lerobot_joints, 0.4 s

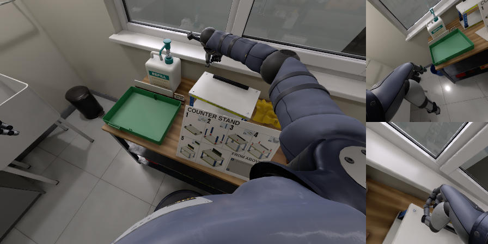R joints 80 36 -86 53 48 -74 80, 718 -407 256, 0 0 -100, 58 -82 0, 2, tips 17 34 106, 18 57 108, 6 45 63, -10 43 55, -22 42 50. L joints 86 99 -79 117 102 -60 -13, 421 409 383, 0 0 -100, -86 50 0, 96, tips 15 12 123, 21 -104 125, 4 -106 125, -13 -107 121, -28 -104 102. Torso joints 797. Base. Head -20 57. Camera 116 -24 735, 51 -19 -84, -34 -94 0
{"right_j1.pos": 79.8, "right_j2.pos": 35.9, "right_j3.pos": -86.4, "right_j4.pos": 53.2, "right_j5.pos": 48.1, "right_j6.pos": -73.6, "right_j7.pos": 79.7, "right_grip.pos": 2, "right_thumb_x.pos": 16.9, "right_thumb_y.pos": 33.9, "right_thumb_z.pos": 106.1, "right_index_x.pos": 18.3, "right_index_y.pos": 57.2, "right_index_z.pos": 108.3, "right_middle_x.pos": 6.1, "right_middle_y.pos": 44.8, "right_middle_z.pos": 62.7, "right_ring_x.pos": -10.1, "right_ring_y.pos": 42.6, "right_ring_z.pos": 55.5, "right_little_x.pos": -21.9, "right_little_y.pos": 41.9, "right_little_z.pos": 50.4, "left_j1.pos": 85.8, "left_j2.pos": 98.8, "left_j3.pos": -78.8, "left_j4.pos": 117.2, "left_j5.pos": 101.8, "left_j6.pos": -59.7, "left_j7.pos": -13.3, "left_grip.pos": 100, "left_thumb_x.pos": 15.2, "left_thumb_y.pos": 12.2, "left_thumb_z.pos": 122.8, "left_index_x.pos": 21.0, "left_index_y.pos": -104.5, "left_index_z.pos": 124.6, "left_middle_x.pos": 4.0, "left_middle_y.pos": -106.4, "left_middle_z.pos": 125.3, "left_ring_x.pos": -12.5, "left_ring_y.pos": -106.9, "left_ring_z.pos": 121.4, "left_little_x.pos": -27.7, "left_little_y.pos": -104.5, "left_little_z.pos": 102.1, "t1.pos": 797.4, "forward.pos": 0.0, "left.pos": 0.0, "turn_left.pos": 0.0, "pan.pos": -20.0, "tilt.pos": 56.9}

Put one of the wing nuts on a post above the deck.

{"right_j1.pos": 79.4, "right_j2.pos": 35.5, "right_j3.pos": -86.4, "right_j4.pos": 52.7, "right_j5.pos": 47.9, "right_j6.pos": -73.2, "right_j7.pos": 79.8, "right_grip.pos": 0, "right_thumb_x.pos": 16.9, "right_thumb_y.pos": 38.6, "right_thumb_z.pos": 103.2, "right_index_x.pos": 19.6, "right_index_y.pos": 50.2, "right_index_z.pos": 104.5, "right_middle_x.pos": 6.1, "right_middle_y.pos": 44.9, "right_middle_z.pos": 62.7, "right_ring_x.pos": -10.5, "right_ring_y.pos": 42.0, "right_ring_z.pos": 56.1, "right_little_x.pos": -21.5, "right_little_y.pos": 41.9, "right_little_z.pos": 50.3, "left_j1.pos": 85.8, "left_j2.pos": 98.8, "left_j3.pos": -78.8, "left_j4.pos": 117.1, "left_j5.pos": 101.7, "left_j6.pos": -59.7, "left_j7.pos": -13.3, "left_grip.pos": 99, "left_thumb_x.pos": 15.2, "left_thumb_y.pos": 12.3, "left_thumb_z.pos": 122.8, "left_index_x.pos": 21.0, "left_index_y.pos": -106.1, "left_index_z.pos": 124.4, "left_middle_x.pos": 4.0, "left_middle_y.pos": -105.5, "left_middle_z.pos": 125.1, "left_ring_x.pos": -12.4, "left_ring_y.pos": -106.3, "left_ring_z.pos": 122.1, "left_little_x.pos": -27.7, "left_little_y.pos": -104.6, "left_little_z.pos": 102.2, "t1.pos": 797.4, "forward.pos": 0.0, "left.pos": 0.0, "turn_left.pos": 0.0, "pan.pos": -20.0, "tilt.pos": 56.9}
